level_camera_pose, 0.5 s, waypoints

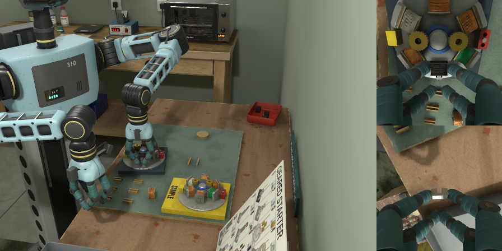R -250 612 769, 0 100 0, 86 0 -51, 18, tips 18 -16 130, 19 18 131, -19 5 130, -19 -4 131. L -158 667 1057, 1 100 1, 100 -1 -2, 22, tips 18 18 131, 19 -20 131, -19 -12 131, -19 11 131. Base. Camera 733, 0 46 89, 100 1 0
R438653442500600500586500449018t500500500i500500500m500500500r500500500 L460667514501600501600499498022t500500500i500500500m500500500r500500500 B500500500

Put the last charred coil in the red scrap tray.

R438653442500600500586500449003t500528485i500455466m500462465r500540462 L460667514501600501600499498002t500487494i500520492m500521490r500479490
